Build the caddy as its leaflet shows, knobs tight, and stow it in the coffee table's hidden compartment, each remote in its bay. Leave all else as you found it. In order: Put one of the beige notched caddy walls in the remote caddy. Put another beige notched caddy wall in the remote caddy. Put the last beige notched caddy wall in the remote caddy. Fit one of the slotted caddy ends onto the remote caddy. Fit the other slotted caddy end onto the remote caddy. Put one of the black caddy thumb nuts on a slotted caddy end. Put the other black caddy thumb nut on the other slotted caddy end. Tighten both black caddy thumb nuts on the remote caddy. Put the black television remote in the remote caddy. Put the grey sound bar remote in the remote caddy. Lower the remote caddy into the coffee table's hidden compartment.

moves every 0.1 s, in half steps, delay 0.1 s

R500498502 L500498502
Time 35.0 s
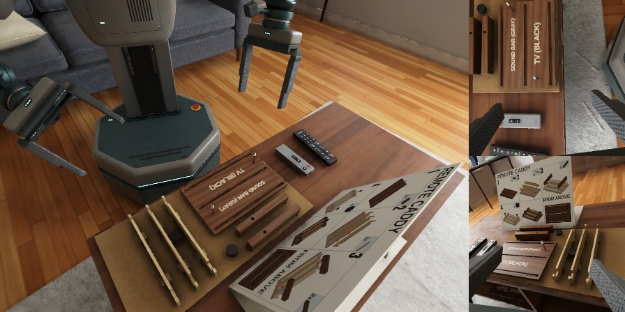C546 R429598350586538467451544424128e290593387 L518597398489596474429511569128e567481469

B500500505
B499501518
B499503535
R500498502 B498505550
B498506561
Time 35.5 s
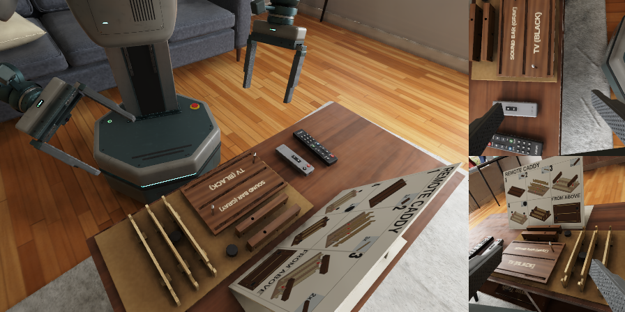C546 R438598352588538473457544421128e295593381 L524597406491596473424511564128e568481478

B498506568
B498505570
B498505566
L498498500 B498505557
B498504543
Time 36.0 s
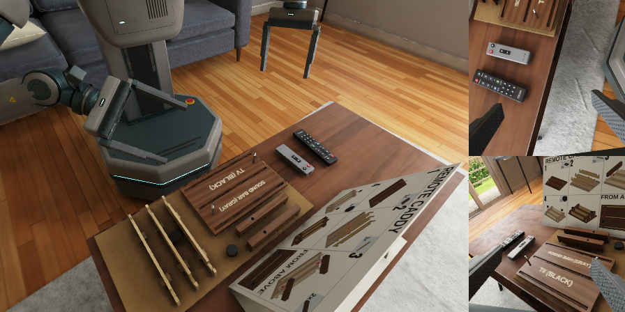C546 R472598365592539496478544413128e328593356 L541597439498596472410511543128e565481522

B499502526
hold
hold
hold
hold
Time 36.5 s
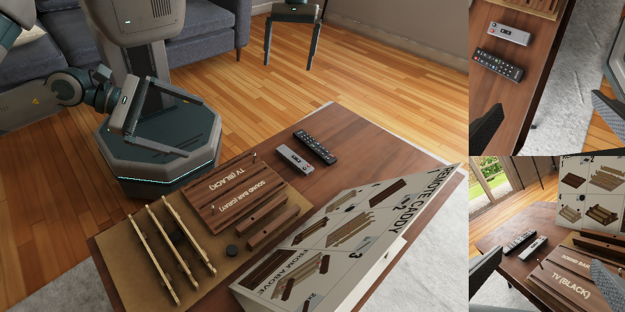C546 R477598368592539500482544412128e335593352 L543597445499596472409511539128e563481529

hold
L500498500
L504494494496498500500
L508490488492496500500
L516484480486492500500e498508520
L522478470480490500500e498510528
L530470462474488500500e496512536
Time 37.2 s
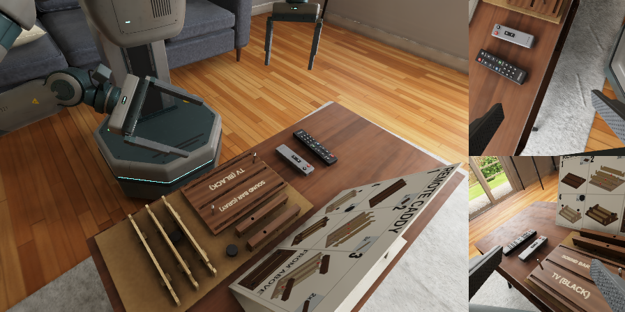C546 R477598368592539500482544412128e334593352 L544596444499595469408512537128e563482531

L536462454466486502500e494518544
L543452448460484502500e495526554
L547442443456482504500e495532560
L549430439450480507500e495542566
L553420439446480509500e493548570
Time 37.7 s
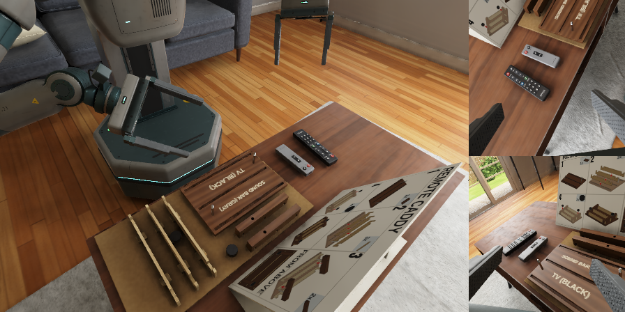C546 R477598368592538500482544412128e334593352 L552588433502584446404517523128e562487542

L553410441442482511500e493558574
L551402445440484513500e495568574
L549394449436486517500e495578572
L546390456434488521500e497588570
L540386464434492523500e499600564
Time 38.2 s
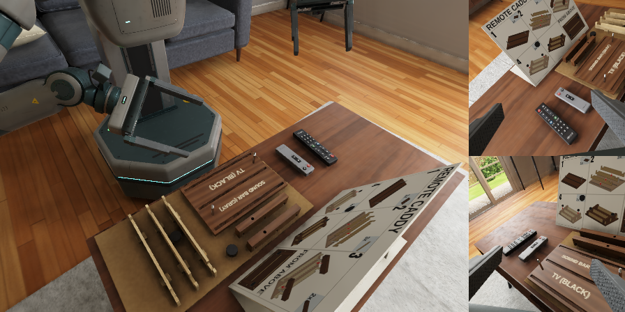C546 R477598368592538500482544412128e334593352 L561572423504561421401515507128e561495553

L530388472434498527500
L520390478436504529500
L508398484438510533500e506620538
L496408490442518533500e510626522
L482420494448526535500e514628508
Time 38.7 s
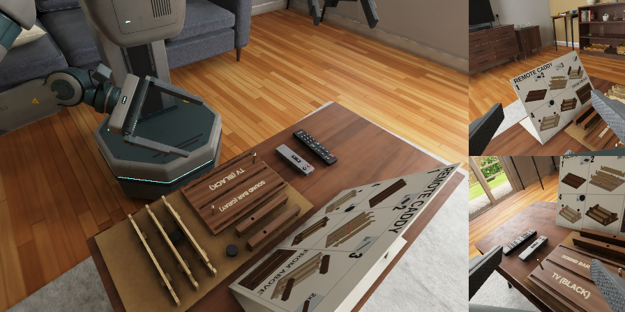C546 R477598368592539500482544412128e334593352 L568551417497523403400497502128e561514564

L466434496454534532500e518628494
L450450497462540532500e520626480
L436466495470546530500e522624470
L426480495478552528500e526612454
L416496493486556524500e527606442
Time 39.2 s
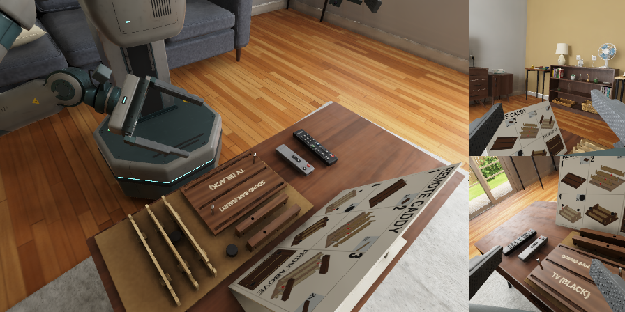C546 R477598368592539500482544412128e334593352 L560538416472489405408477530128e564542562

L408510491494560518500e531594426
L402524489502562514500e531588418
L400536487510564508500
L400546487518562504500
L404554485526560498500
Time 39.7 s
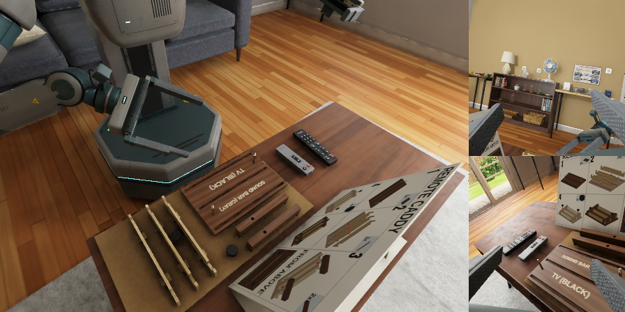C546 R477598368592539500482544412128e334593352 L543541414438481424430468564128e570558547

L410562485532556494500
L418566487536552490500
L426570487538548486500e525520396
L436570487540542482500e521516398
L446568489542538480500e519508402
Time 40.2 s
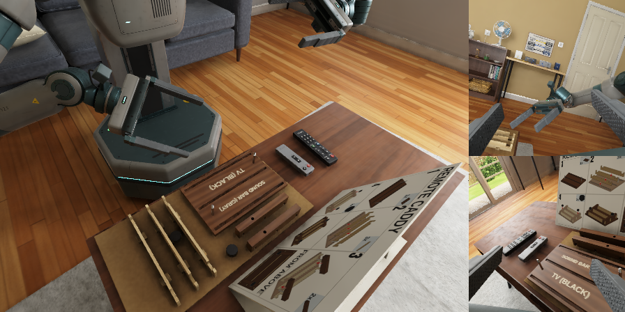C546 R477598368592539500482544412128e334593352 L527552411416496446453456577128e574563531

L456566488542532478500e517498406
L468562490540528476500e515492414
L474556490538522476500e511490422
L482548492534518476500e509490432
L488542494530514478500
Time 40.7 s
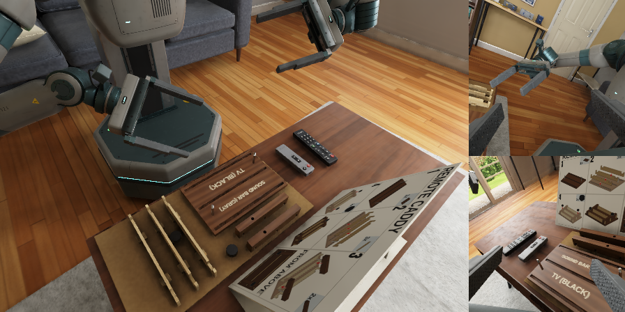C546 R477598368592539500482544412128e334593352 L519565409407520469463442572128e577564514

L492534494526510482500
L496526496520508484500
L496518498514506488500
L498512500510504492500
hold
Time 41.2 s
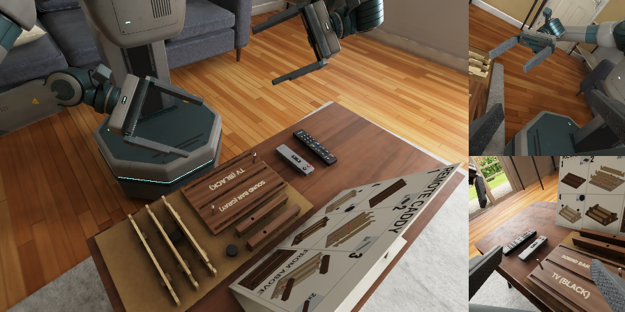C546 R477598368592539500482544412128e334593352 L517572408409536481461435565128e578561505

L498502500502500498500
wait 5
L500498502
hold
L500496502
hold
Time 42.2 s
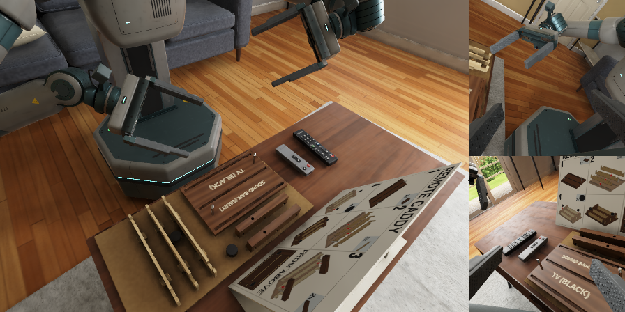C546 R477598368592539500482544412128e334593352 L517573408409538482460434564128e579561504

hold
L498498502
R502494500500500498500
R506488496502502494500
R512478494504502490500e506498498
R518468490506504486500e508496494
R524456488508504482500e512494492
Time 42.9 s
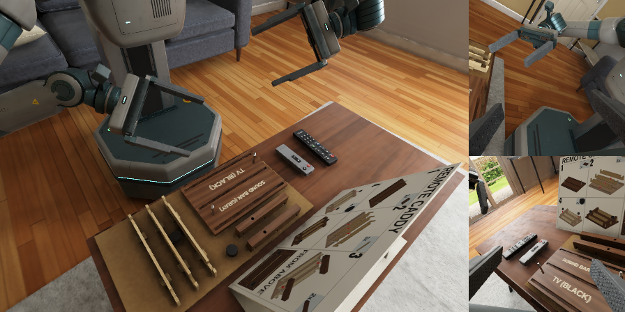C546 R478596367593536500482546413128e335594352 L517573408409538482460434564128e579561504

R530444484510504476500e514498492
R534434484512504472500e516498490
R536422486514502466500e518498490
R536412490516500462500e520498488
R534404492516496460500e522498488
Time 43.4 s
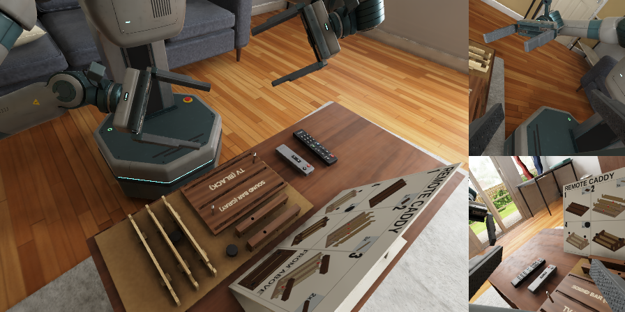C546 R485583364599517500490555417128e338593350 L517573408409538482460434564128e579561504

R530396498518492458500e524496486
R526392506518488456500e526496486
R520390516518482456500e528494484
R514390528518474456500e530494484
R506394540516466458500e532492482
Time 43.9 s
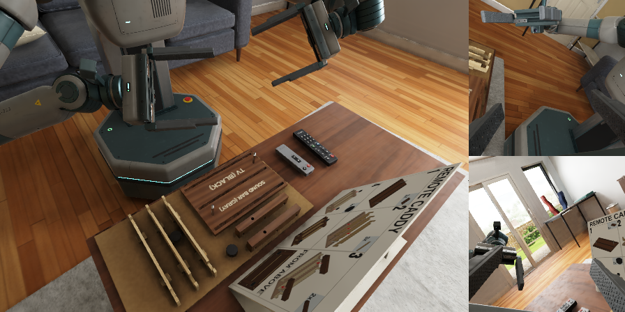C546 R490565364599490507511564424128e341592347 L517573408409538482460434564128e579561504

R497400554514458460500e534492482
R489412564512452466500e534490480
R479428576508446474500e536488480
R471448586504438482500e538484478
R465470592500434490500e538482478
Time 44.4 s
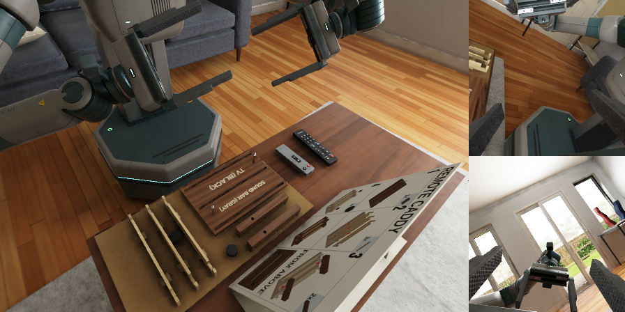C546 R490547375588466533547563438128e347590344 L517573408409538482460434564128e579561504

R457492596496428500500e540482478
R451516599492426514500e540480478
R447534595490428526500e540482480
R447548587490432538500e536484480
R447558579490438546500e536488484
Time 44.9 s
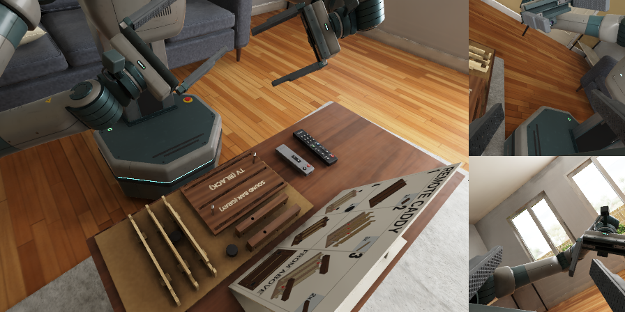C546 R481548394565470570568565465128e355586340 L517573408409538482460434564128e579560504

R447566567489444552500e536488486
R449574557485450558500e534488486
R448582545481456564500e534490488
R452590533477464568500e534490488
R454592520473470570500e534488488
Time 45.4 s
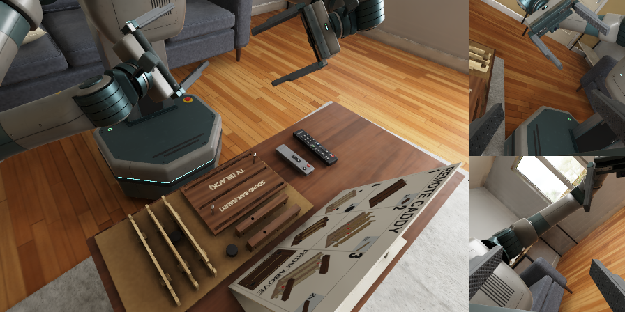C546 R472561406542496591549585481128e361584337 L517573408409538482460434564128e579561504

R456594508471476570500e532488488
R458594498467482570500e532488490
R460592486465488570500e532488490
R464588476465496568500e530488492
R466582468463500566500e528486490
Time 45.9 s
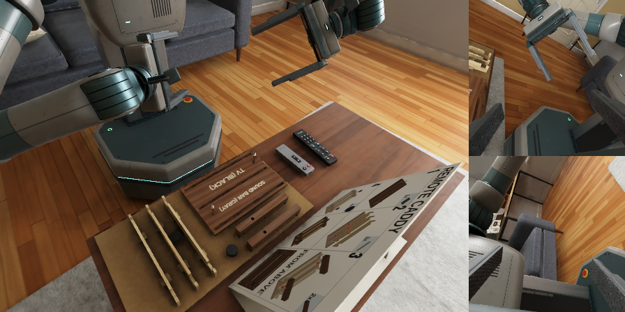C546 R464580407522530593509594468128e367582335 L517573408409538482460434564128e579561504

R468576462463504562500e526488492
R472570458463508558500e526488492
R474562456465512554500e524490494
R476556454467514548500e520490494
R478548454468514544500e520492494
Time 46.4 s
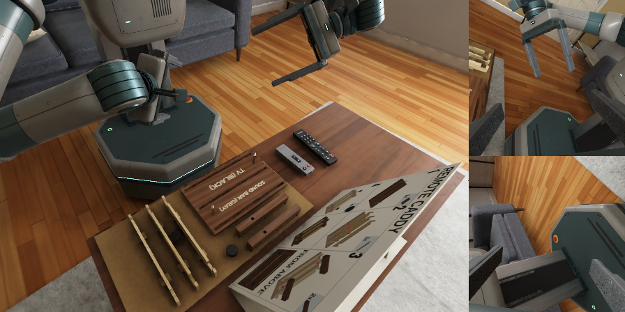C546 R458594399508556582470580448128e371580333 L517573408409538482460434564128e579561504

R482540456470514538500e520492496
R484534460472514534500e520494496
R486528464476514528500e516494498
R488522468478512524500e514492496
R490516474482510518500e512496498
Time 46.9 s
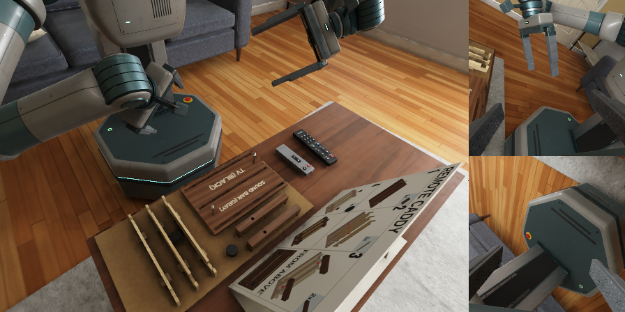C546 R454602391499571570447559439128e374579332 L517573408409538482460434564128e579561504

R492510480486508514500
R494506488
hold
R498502498
hold
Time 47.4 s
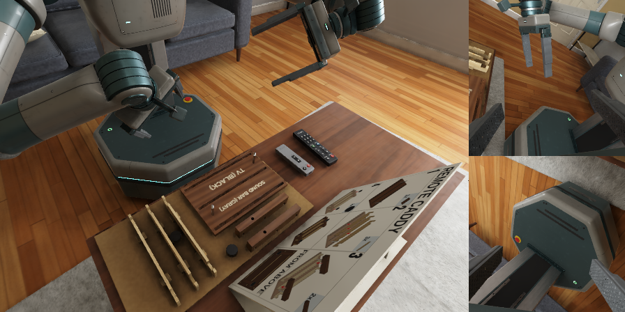C546 R453604388497576565440551438128e375578332 L517573408409538482460434564128e579561504

hold
hold
hold
hold
R498496502
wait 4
R506508482492502498493 L512510498500498492493
R516516460484506496480 L526522494500496484479
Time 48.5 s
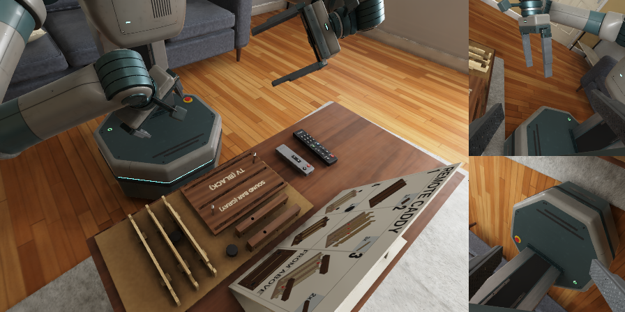C546 R453604388497576565440551438128e375578332 L517573408409538482460434564128e579561504

R525528432472510494500 L548540487498494472500
R535538410464514490486 L562550483498492462486
R541544394456516488500 L574560479496490456500
R543546384454518488487 L582564479495488452486
R545546380452518489500 L586566479495488450500
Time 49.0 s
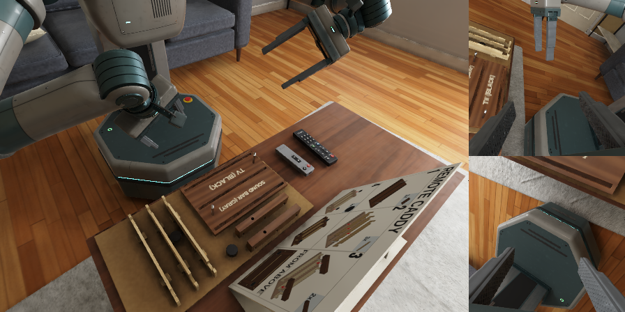C546 R458609375503586551438542434094e375575331 L526580405418553478447443563093e579558504

R545546378452518487486 L588566479497488448486
R545544378450518487500 L588566479497488448500
R543544378450518487487 L588566477497488448485
R543542378450518487500 L590564477495488450500
R543542376450518487486 L590562479495488450488
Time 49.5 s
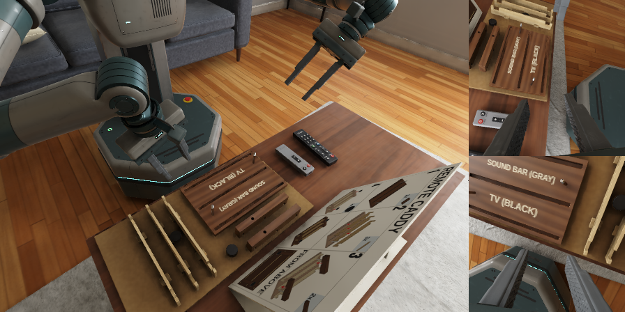C546 R467619352515597521432525431054e375573330 L543594401441576471427466559050e580555505

R545540378450518487500 L588560481495488450500
R545538378450518487488 L582554481496488454494
R543536382452516487500 L568546483498490460500
R539534388454516486494 L552534487498492470500
R531528406460512488500 L532520492498496480500
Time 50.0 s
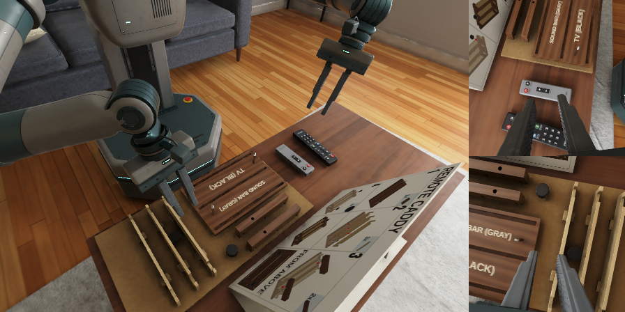C546 R476628325523596484425507434022e376576331 L560607396472589465416494553032e580554505

R523522428468510492500
R516512456480506494500 L506502500
hold
hold
hold
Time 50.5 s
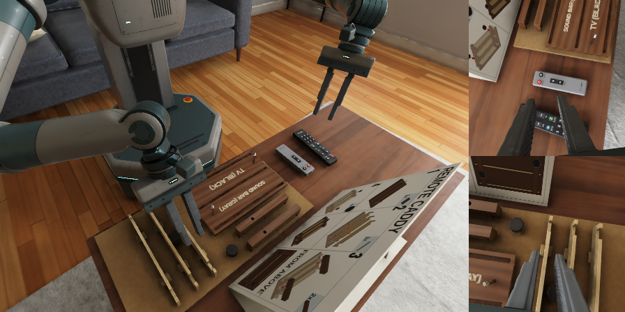C546 R479631314526591468422500438022e378578332 L563609396478591464415500552032e580554505

hold
R500512502
R502526502500500498500
R502542502
R500546502
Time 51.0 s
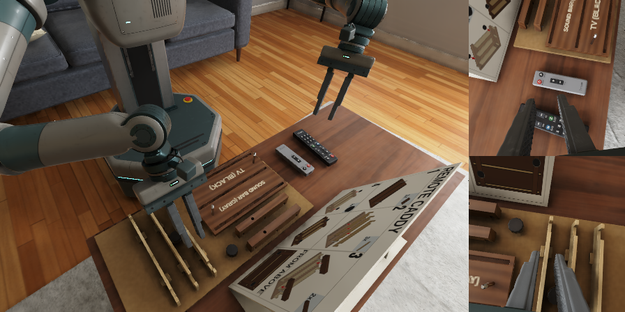C546 R480634314526591467422500438022e377579332 L563609396478591464415500552032e580554505

R500546502
R498538502
R500524500
hold
R498504500
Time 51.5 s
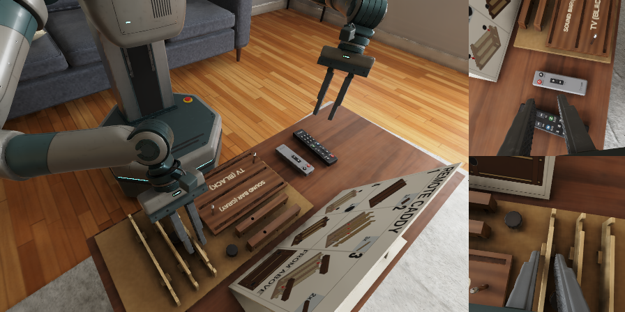C546 R480642314527591467422500438022e377583334 L563609396478591464415500552032e580554505

R498500500498500500478
hold
hold
hold
R498496502
R498476500
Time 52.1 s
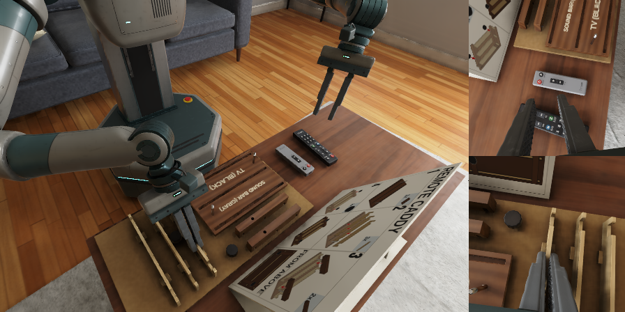C546 R480642314526590467422500438005e377583334 L563609396478591464415500552032e580554505

R500450502
R502414502500498500500
R504394508502494500500e510448478
R514408522502482500500
R522438538502468500500
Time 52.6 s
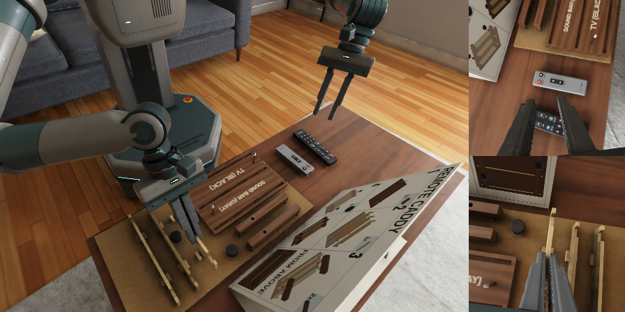C546 R480630314527590467423500437005e377579332 L563609396478591464415500552032e580554505

R531470550500456502500
R535486556500450500500
R535494558500450500500
R535498558500450500500
R535498558500450500500
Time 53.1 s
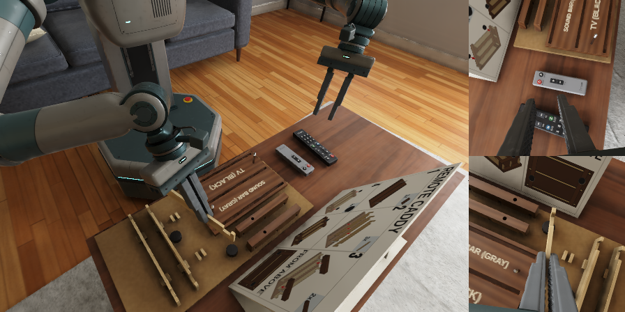C546 R486624324535591476444500417005e379574330 L563609396478591464415500552032e580554505

R535498558500448500500
R533498558502448500500
R533498558502448500500
R533498558502450500500
R533498560500450500500
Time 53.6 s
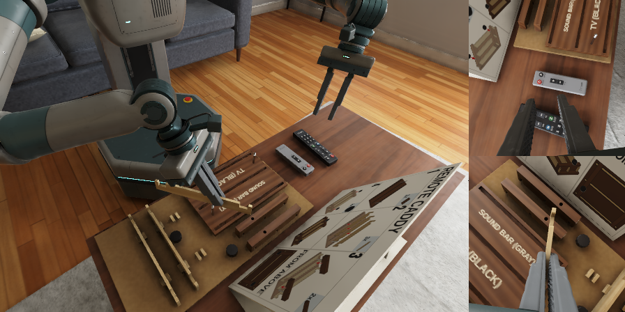C546 R494624336541591491479500402005e383573330 L563609396478591464415500552032e580554505

R533498560500450500500
R531498560500448500500
R531496558500448500500
R531496558500448502500
R531496558500450500500
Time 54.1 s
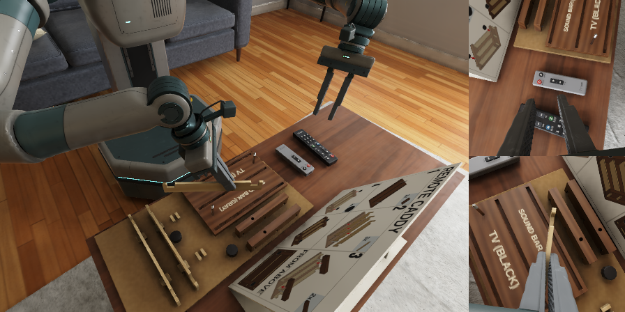C546 R501624347541591505513500401005e390572330 L564609396478591464415500552032e580554505

R531498558500450500500
R529498558502450500500
R529498558502450500500
R529498558500450500500
R527504556500450500500
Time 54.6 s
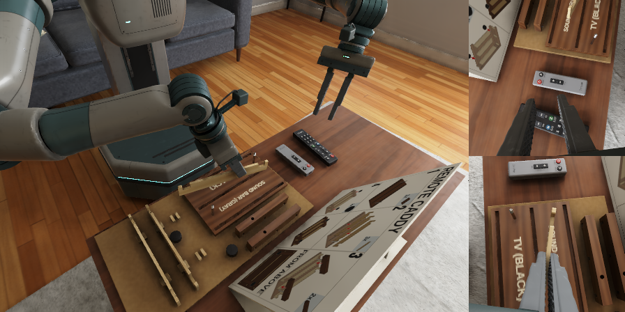C546 R506624357537591518542500409005e397572331 L564609396478591464415500552032e580554505

R520530546500460500500
R514556532500472500500
R506570518
R502566508
R500544502
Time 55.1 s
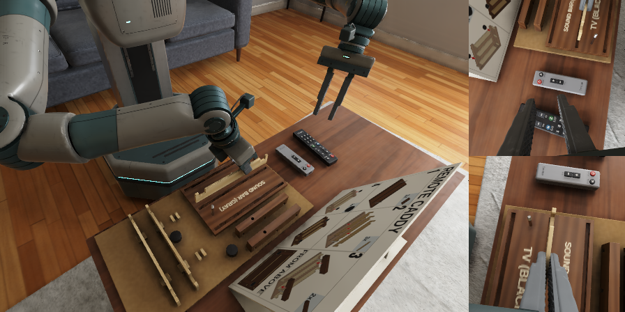C546 R510634364532591525562500421005e404576334 L564609396478591464415500552032e580554505

hold
hold
hold
hold
R500502500500498502500
R500504500498498502500
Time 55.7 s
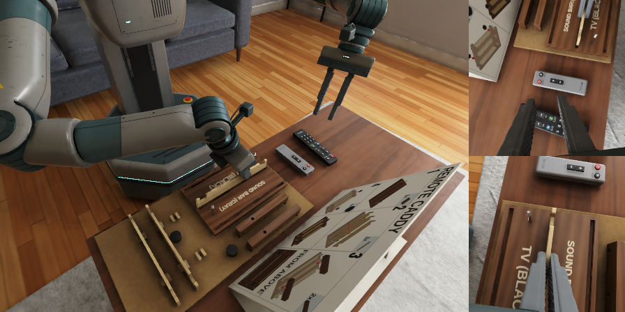C546 R510637364532591525562500421005e404578335 L564609396478591464415500552032e580554505

R500506500
R500508500
R500508500
R500508502
R502504504
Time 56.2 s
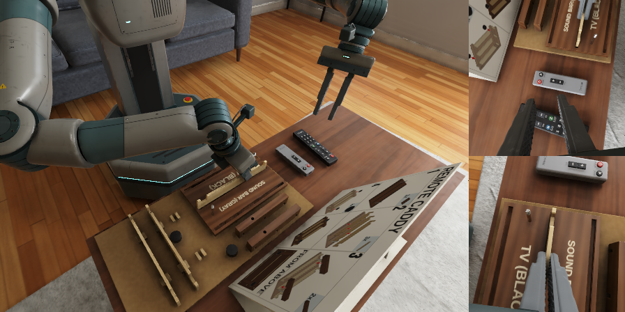C546 R510638364531592525562500422005e405578335 L564609396478591464415500552032e580554505

R504502506
R504502504502500498500
R502502502504500496500
R500504500
R498506500
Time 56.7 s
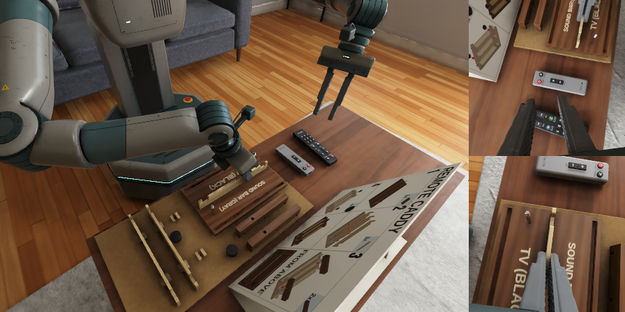C546 R511639365532591526562501422005e406579336 L564609396478591464415500552032e580554505

hold
R498504500
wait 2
R498494500498500500517
R498480500
R496444496500502500500
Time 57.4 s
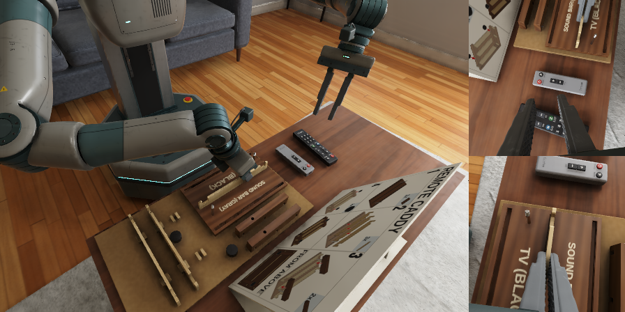C546 R511640365533591527562500422013e404580336 L564609396478591464415500552032e580554505

R492412488500508500500e496452478
R482418472500520500500
R470444458500534500500
R463476446500544500500
R459492438500548500500
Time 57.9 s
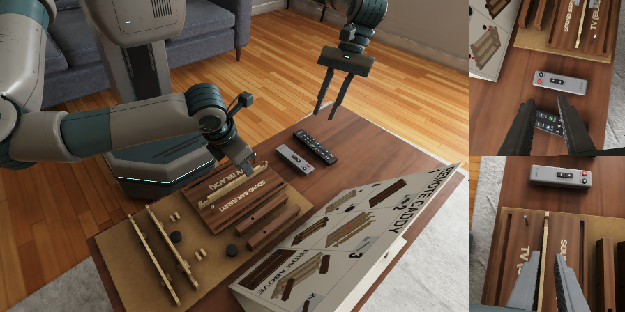C546 R509628362535591523555500417022e401573332 L564609396478591464415500552032e580554505

R457500436500550500500
R457502434500550500500
R455504434500550500500
R457504434500550500500
R455504434500550500500
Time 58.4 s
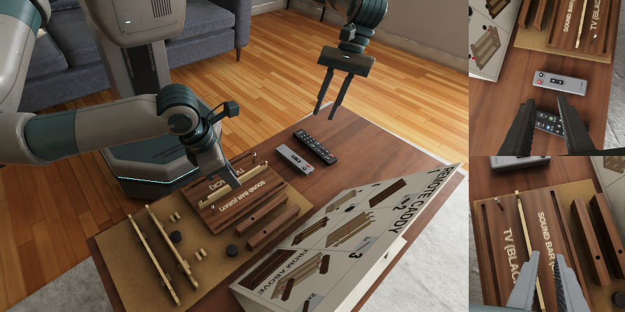C546 R501628349541591511525500403022e390573331 L564609396478591464415500552032e580554505

R455504434500550500500
R455504434500550500500
R455504434500550500500
R455502434500550500500
R453502434500550500500
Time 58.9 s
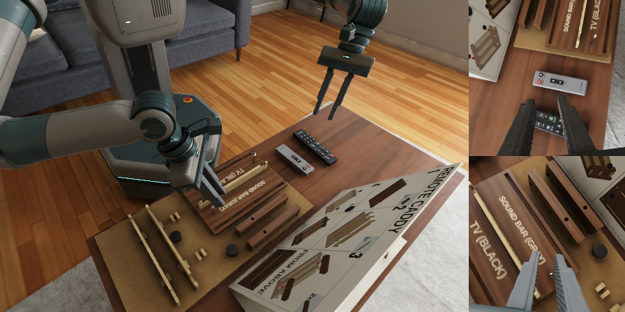C546 R492629335542591495488500401022e378574331 L563609396478591464415500552032e580554505

R453504436500550500500
R451504437498550500500
R453502436498550500500
R451502437498550500500e476498500
R451504435500552500500
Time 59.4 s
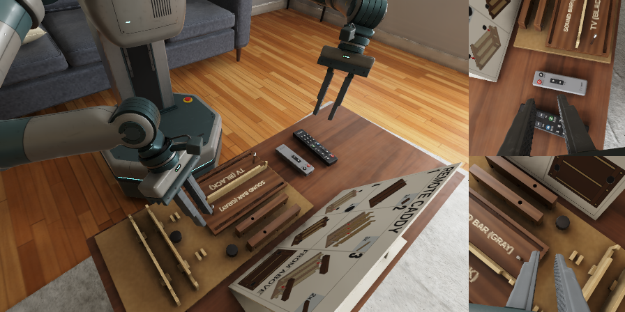C546 R482630323538591482456500410022e372575331 L563609396478591464415500552032e580554505

R451504437500550500500
R453504438500550500500
R455502442498546500500
R463500452498538500500
R472500464498530500500
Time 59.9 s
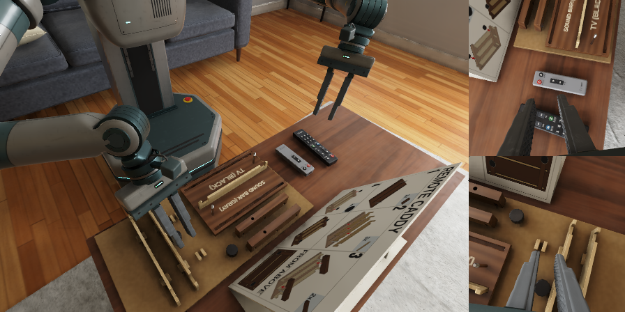C546 R473631311530591470429500430022e368575331 L563609396478591464415500552032e580554505

R482500478
R490500488
hold
hold
hold
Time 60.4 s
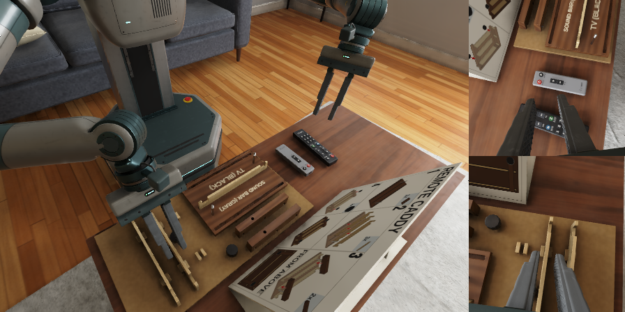C546 R471631307527591467422500437022e368576332 L563609396478591464415500552032e580554505

R500512500
R500528500502502500500
R500542502
R500548502
R500546500
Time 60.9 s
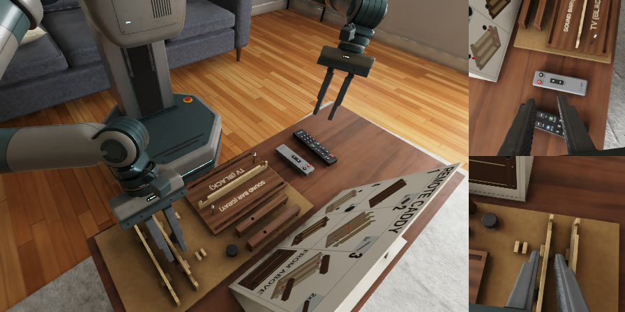C546 R471636307526591468422500438022e368577332 L563609396478591464415500552032e580554505

R500538500
R500526502
hold
hold
R498500500500500500478
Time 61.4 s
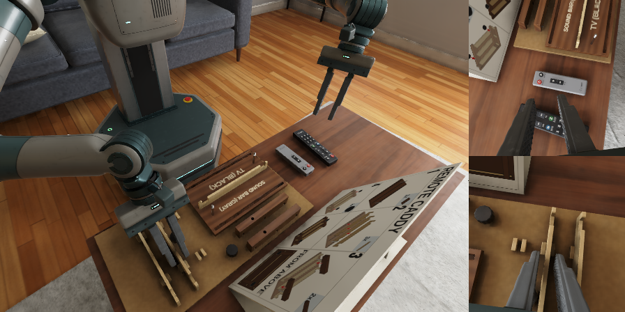C546 R471642307526591468421500438022e368580334 L563609396478591464415500552032e580554505

hold
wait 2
R498494500
R498476500
R500450500
R502414502498498500500
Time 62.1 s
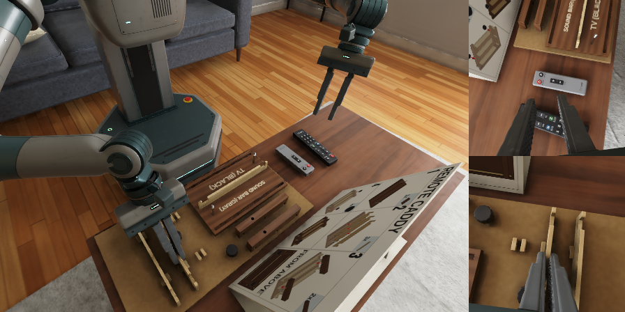C546 R471641307526591468421501438005e368580334 L563609396478591464415500552032e580554505

R508394506500494500500e510452480
R522408520500480500500e516456482
R538436532500468500500e522466486
R550468543500456502500
R557486547500452500500
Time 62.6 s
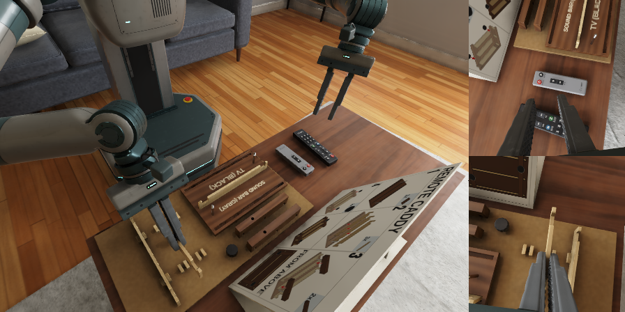C546 R473626309529591469427500432005e370573330 L563608396478591464415500552032e580554505

R559494549500450500500
R559498549500450500500
R559498551500448500500
R557498549500448500500
R557496549500448500500
